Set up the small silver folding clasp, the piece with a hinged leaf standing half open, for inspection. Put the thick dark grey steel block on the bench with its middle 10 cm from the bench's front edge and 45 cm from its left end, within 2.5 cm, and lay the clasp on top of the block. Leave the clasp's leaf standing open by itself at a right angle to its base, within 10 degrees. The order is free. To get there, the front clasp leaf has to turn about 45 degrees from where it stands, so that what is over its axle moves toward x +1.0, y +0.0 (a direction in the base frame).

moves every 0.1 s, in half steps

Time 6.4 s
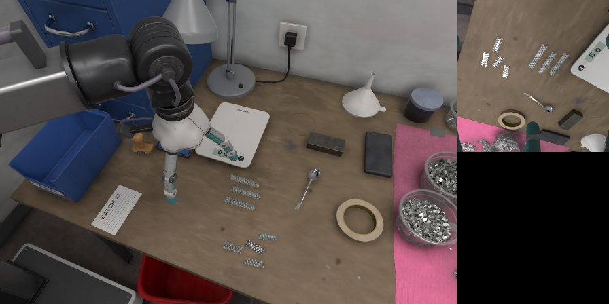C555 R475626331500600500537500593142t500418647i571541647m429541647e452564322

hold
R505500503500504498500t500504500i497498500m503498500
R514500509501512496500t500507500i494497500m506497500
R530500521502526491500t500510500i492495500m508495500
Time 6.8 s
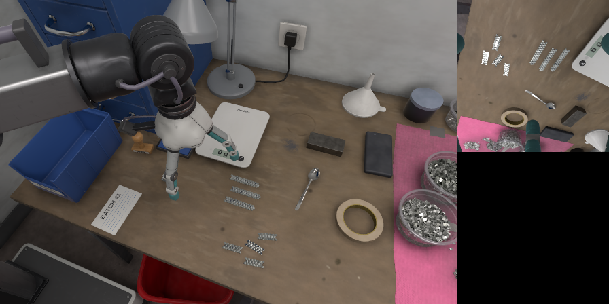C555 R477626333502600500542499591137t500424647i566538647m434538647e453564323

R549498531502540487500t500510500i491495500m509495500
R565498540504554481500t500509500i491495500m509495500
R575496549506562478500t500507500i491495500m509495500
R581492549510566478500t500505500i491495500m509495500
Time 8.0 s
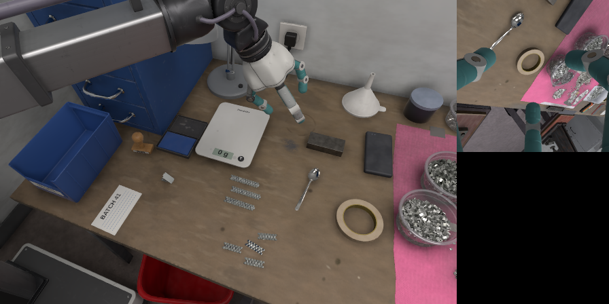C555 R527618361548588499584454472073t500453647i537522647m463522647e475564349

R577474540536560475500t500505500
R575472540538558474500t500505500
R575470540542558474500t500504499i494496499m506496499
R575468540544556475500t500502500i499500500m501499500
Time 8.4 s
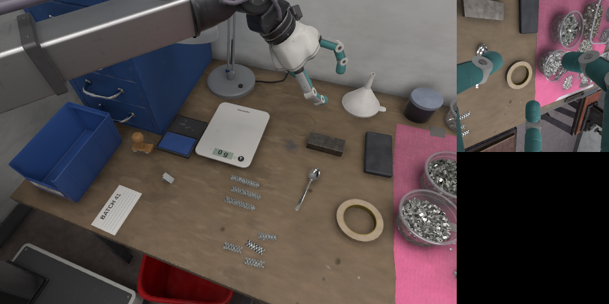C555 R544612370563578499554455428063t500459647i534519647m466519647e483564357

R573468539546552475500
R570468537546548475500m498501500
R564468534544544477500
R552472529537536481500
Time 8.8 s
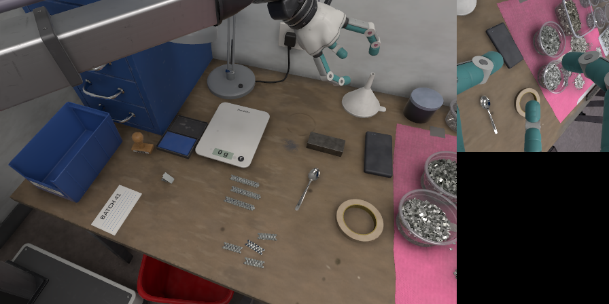C555 R558606377575567499519476405066t500459647i535521647m465520647e490565365

R539476523530528486500
R523484514518516490500
hold
R500498500502502498500
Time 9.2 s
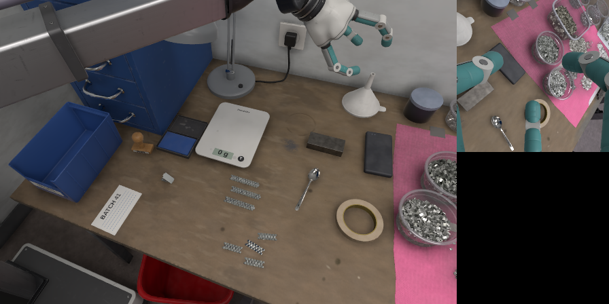C555 R563603380578563498508486401066t500459647i535521647m465520647e494564368

hold
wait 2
R500502498
R500510498e500510500
R500520500e500520500
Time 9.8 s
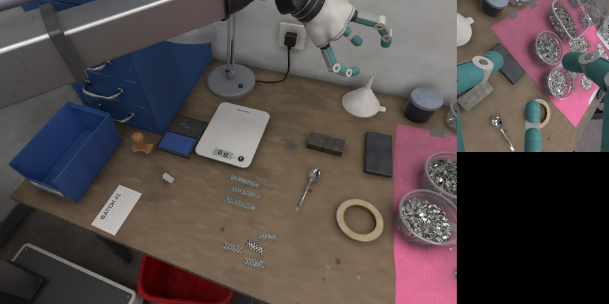C555 R563603379578562498508487401066t500459647i535521647m465520647e493565368

R500528500e500528500
R500536500e500536500
R500546500e502542500
R500554500e504546501
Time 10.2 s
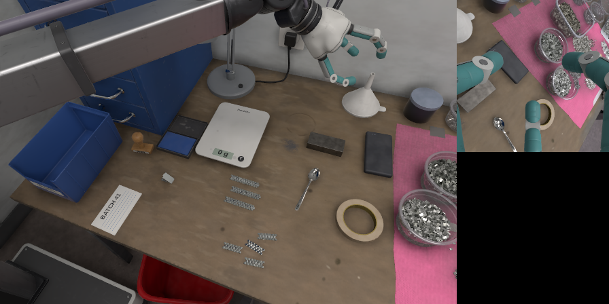C555 R563611380578563498508487401066t500459647i535521647m465520647e494572368

R500558500e506546501
R500556500e504546499
R500554500e502546500
R500552500e500546500
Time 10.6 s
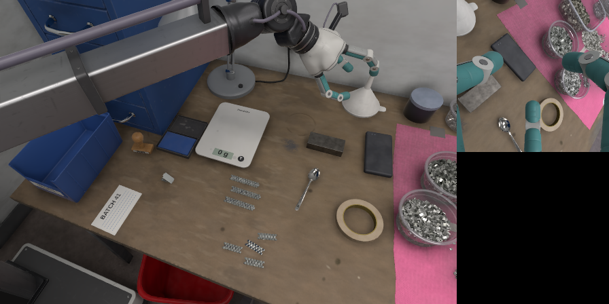C555 R563622380577564498508487401066t500459647i535521647m465520647e494583368

R500554498e502546500
R500552500e502546500
R500552500e500546500
R500552500e500546500
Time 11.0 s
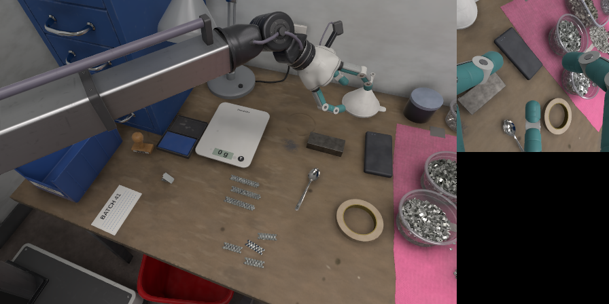C555 R563632380577564498508487401066t500459647i535521647m465520647e494593368

R500552500e500546500
R500552500e500546500
R500552500e500546500
R500550500e500546500
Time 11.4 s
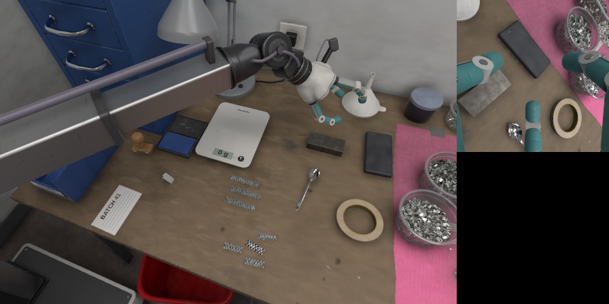C555 R563642380577564498508487401066t500459647i535521647m465520647e494603368

R500552500e500546500
R498554500e502546500
R500554498e502546500
R500552498e500546500
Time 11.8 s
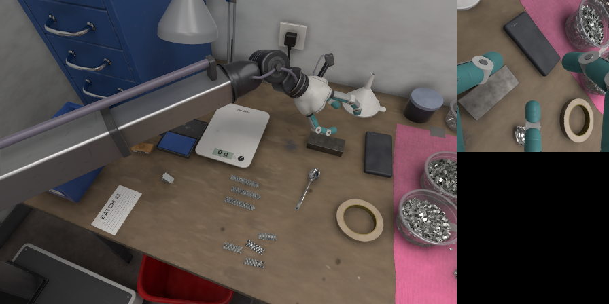C555 R563652380577564498508487401066t500459647i535521647m465520647e494613368

R500552500e500546500
R500552500e500546500
R500552500e502546500
R500548500e500546500
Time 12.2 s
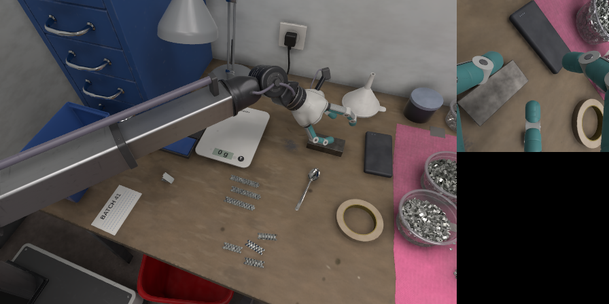C555 R563662379577564498508487401066t500459647i535521647m465520647e494623368

R500540500e496546501
R500530500e496536501
R498518500e498520500
hold
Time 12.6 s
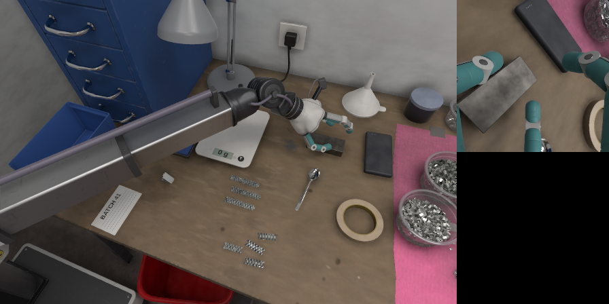C555 R563669380578562498508486401066t500459647i535521647m465520647e493630368

R500500500
hold
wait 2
R500502500496500503500
R500504500494502503500
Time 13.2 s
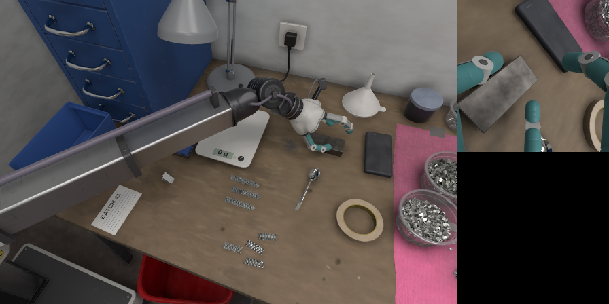C555 R563669380578563497508486401066t500459647i535521647m465520647e494630369

R499506504489506504500
R499506504485508507500
R499508506481510508500
R501508504480510510500
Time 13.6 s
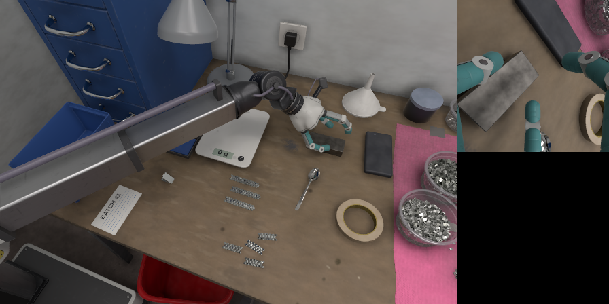C555 R562670380575565487504476403066t500459647i535521647m465520647e496630375

R502510508480508512500
R501514506485508515500
R502518502491506516500
R502520500497504517500
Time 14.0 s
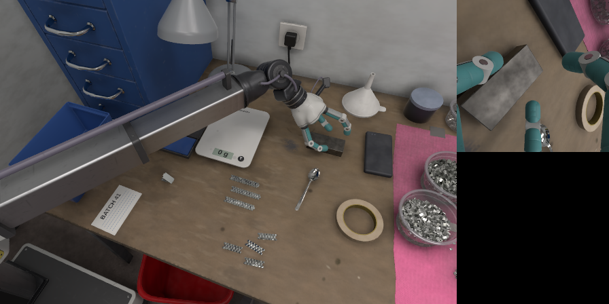C555 R562673381567570475502466406066t500459647i535521647m465520647e501630383

R504524497503502518500
R504526499505500517500
R504522499507500517500
R502518500507500513500
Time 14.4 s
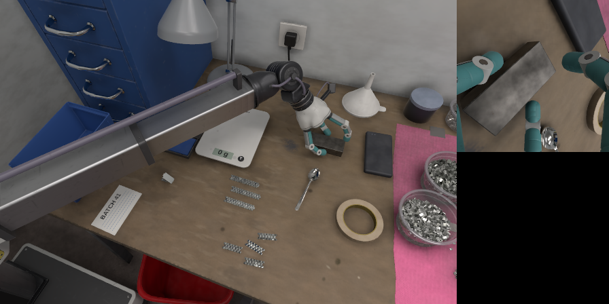C555 R563678381558578477505469405066t500459647i535521647m465520647e507630382

R502512498504500509500
R502510500503500507500
hold
hold
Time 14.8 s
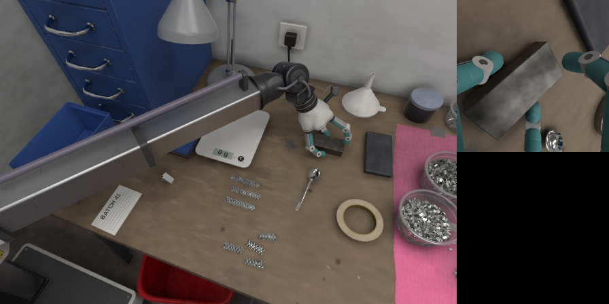C555 R563681381553582479506471404066t500459647i535521647m465520647e509630381

hold
Rt500504500i496497500m503498500
Rt500508500i493496500m506496500
Rt500510500i491494500m509495500
Rt500511500i490494500m510494500
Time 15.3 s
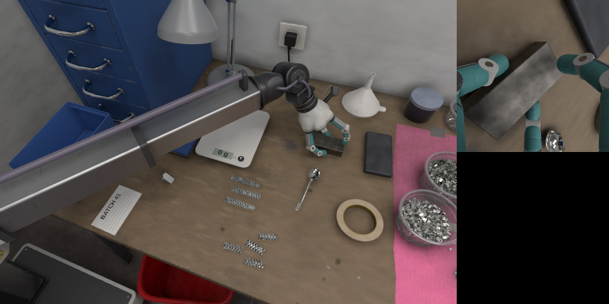C555 R563681381553582479506472404053t500466647i529517647m470517647e509630381

Rt500505500i495497500m507496500
Rt500500499i495497499m500500499
Rt500509497i493496497m509494496
Rt500521493i480488490m523486490
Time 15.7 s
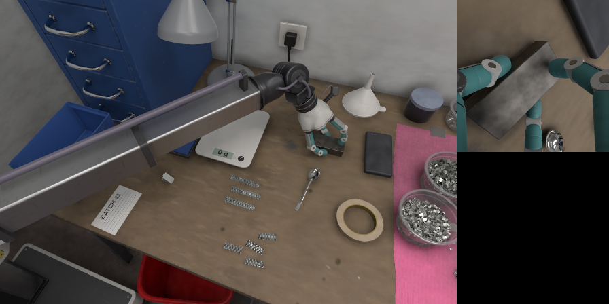C555 R563681381553582479506472404045t500467647i521512646m472517647e509630381

Rt500530487i471483481m534479481
Rt500531485i474485481m536476477
R498496498t500530485i483491489m535474476
R498494500497500496500t500530484i495498500m535473475
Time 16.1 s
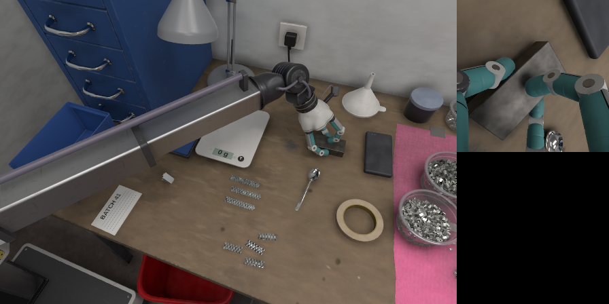C555 R563681381553582479506472404025t500471647i499500631m475519647e509630380

R496488501497500493500t500531484i504503507m535471474
R496482501496500489500i506504509m534470474
R494474501493500485500m533470475
R492468502492500481500t500530484i507505509m531470476
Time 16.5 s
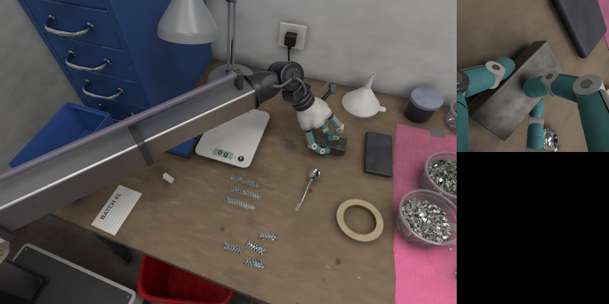C555 R563677380560577476504468405025t500471647i499500633m475519647e506630382

R491466504492500479500t500529485m530469476
R492466502492500481500
R496472501493500487500i500501502m530469476
R498482500496500491500
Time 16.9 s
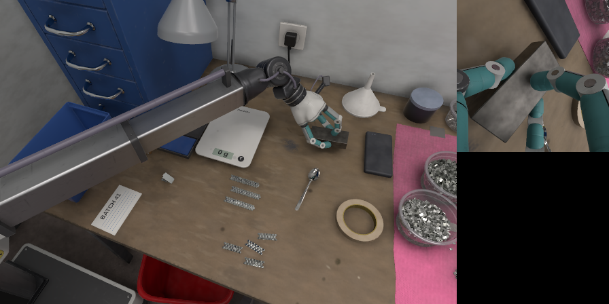C555 R562671381569567472499463407029t500471647i505504639m474519647e499630384

R496490501m529469477
R496494501
Rt499529486i500501501m529468477
hold
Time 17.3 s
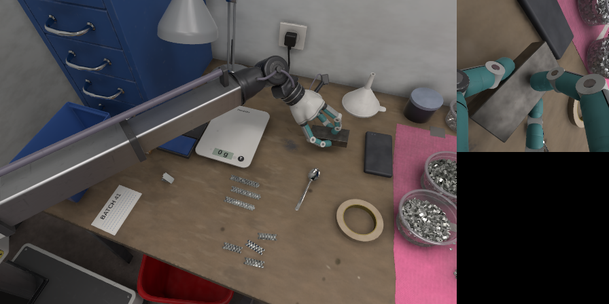C555 R562670381571565472498462408029t500471647i504503639m474518647e498630384

R498498500500500500500i501502502m529468477
hold
Rt499529486i502503503m528468477
R496498499
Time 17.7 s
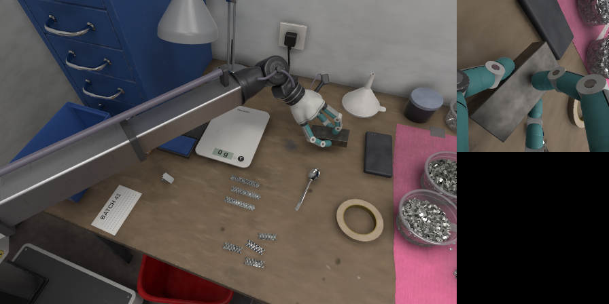C555 R562670381571565472498462408030t500471647i506505640m473518647e498630385

hold
Rt499528486i501501501
Rt499528486
Rt499528486
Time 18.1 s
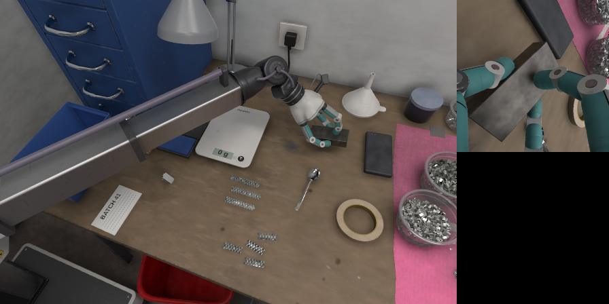C555 R562670381571565472498462408031t500471647i506506641m473517647e498630384

R496498499t499529486i501500500
R487498494
R473498487
R449498477t499530485i500499500m530468476
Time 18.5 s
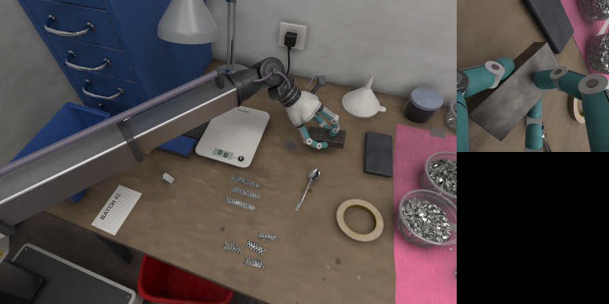C555 R559670379571565472498462408031t500471647i507506641m473517647e496630383

R428498467t499530485i499498500m530467475
R410496458t499531484
R399498454
R393498452
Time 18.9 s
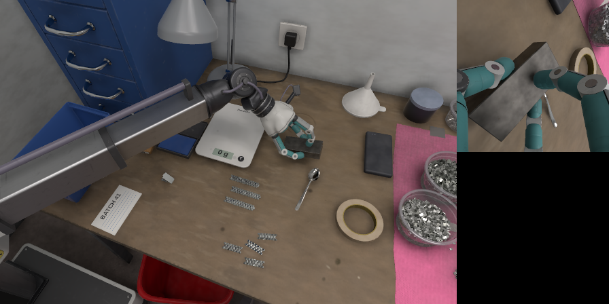C555 R540670371571565472498462408031t500471647i507506641m473517647e479630375

R392498450t499530485i500499500m530468475
R394498449
R395498451t499530485i501499500m530468476
R395498451
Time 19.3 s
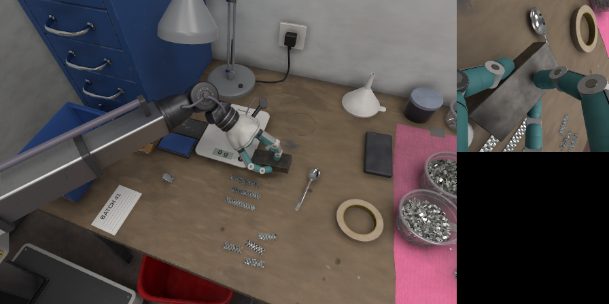C555 R518670360571565472498462407031t500471647i507506641m473517647e457630364

R393500452
R393500452
R395498451
R395498451t499530484i501499500
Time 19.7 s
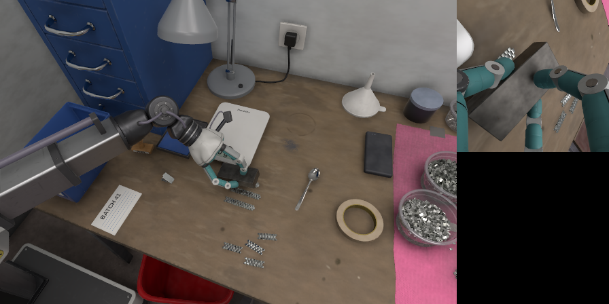C555 R496670350571565472498462408031t500471647i507506641m473517647e435630354

R395500451t499530484m531468475
R395500451t499530484
R395500451t499531484i500499500m531468474
R393500452t499531484
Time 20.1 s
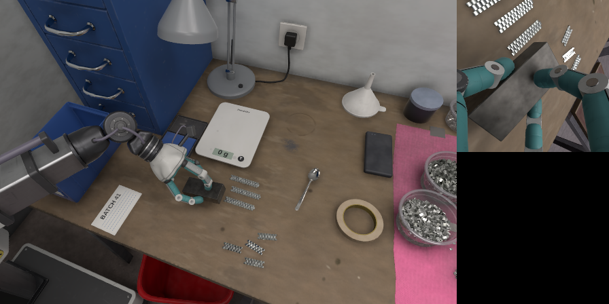C555 R474670340571565472498462407032t500471646i508505641m473517647e414630343

R395500451t499531484
R406502455500500502500t499531484
R419506463501500506500t499531484
R442514473504500509500t499531484m532467474
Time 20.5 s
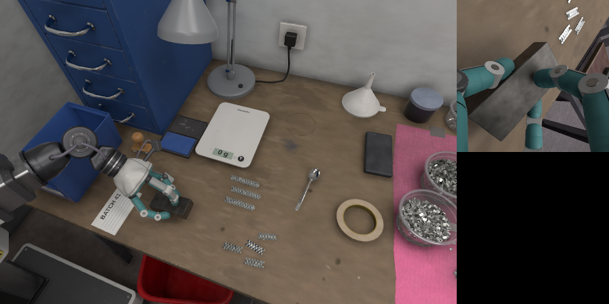C555 R457670332570566472499462407032t500471646i508505641m473517647e395630333

R462520481505500513500t499531484
R484524489505500517500t499531484
R495526495508500519500t499531484
R502526498508500519500t499531484
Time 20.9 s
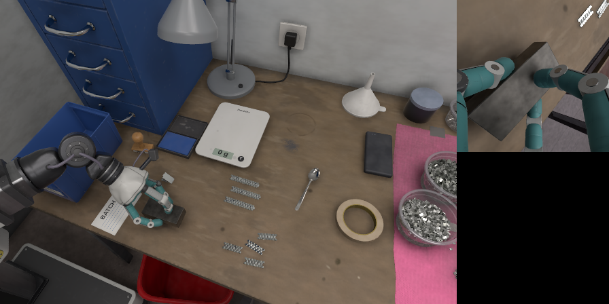C555 R452676329561575476504467406032t500471646i508505641m473517647e394629329

R502522500507500517500t499531484
R502518500505500513500t499531484
R500512500504500509500t499531484
R500508498503500506500t499531484
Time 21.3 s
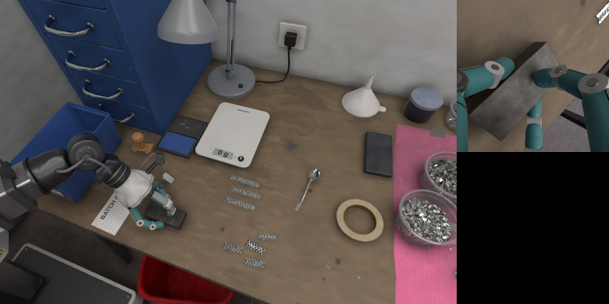C555 R452679329554581479506471405032t500471646i508505641m473517647e399629328

R500510498t499524489m529475481
R500508500500500502500t500509497m510491496
Rt500499500i500501500m499500500
Ri500501501
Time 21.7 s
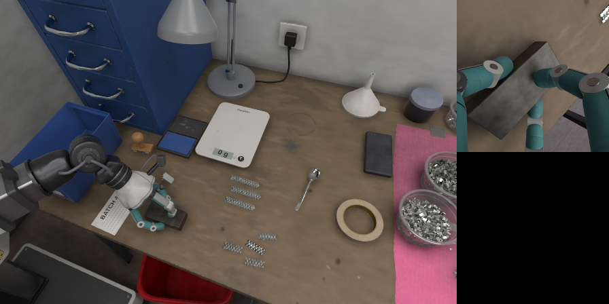C555 R452680329554581479507471405035t500468647i508505641m472519647e399630327

Ri501501501m499499500
Rt500500499i502501501m499499500
Rt500498500i504502501m498500500
Rt500493500i512507503m494501500
Rt500489500i523513504m490503499
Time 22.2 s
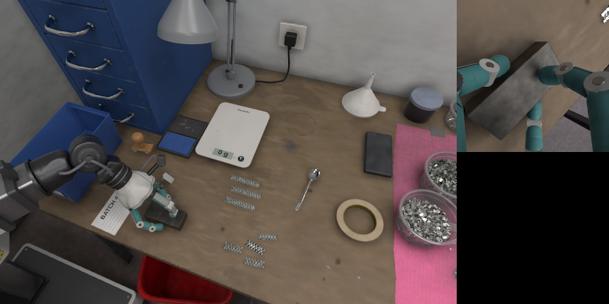C555 R452681329554582479507471404046t500464647i516510643m468520647e399630327

Rt500492500i521512504m493502499
Rt500497500m497501500
Rt500501500m501499500
Rt500502500i503501501m502498500
hold
